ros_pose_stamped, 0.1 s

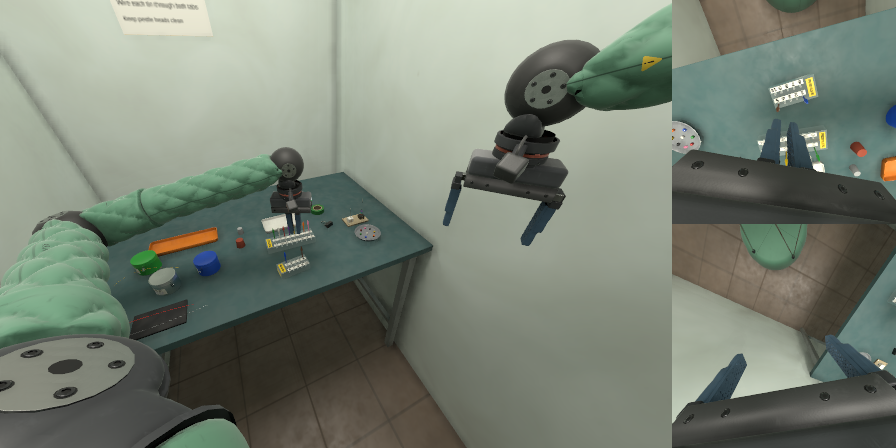R 541 -40 1151, 0 0 -100, 0 100 0, 110. L 603 419 948, -1 -1 -100, -43 90 0, 11. Camera 138 43 1391, 72 36 -59, 45 -89 0
right_pose: {position: {x: 0.5413, y: -0.0402, z: 1.1508}, orientation: {x: 0.001, y: -1.000, z: 0.001, w: 0.001}}
right_gripper: {position: 0.1100}
left_pose: {position: {x: 0.6030, y: 0.4186, z: 0.9478}, orientation: {x: 0.221, y: -0.975, z: 0.003, w: 0.004}}
left_gripper: {position: 0.0107}

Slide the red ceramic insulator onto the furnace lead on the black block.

right_pose: {position: {x: 0.5416, y: -0.0400, z: 1.1506}, orientation: {x: 0.001, y: -1.000, z: 0.000, w: 0.000}}
left_pose: {position: {x: 0.6464, y: 0.3967, z: 0.9318}, orientation: {x: 0.227, y: -0.974, z: 0.000, w: 0.000}}
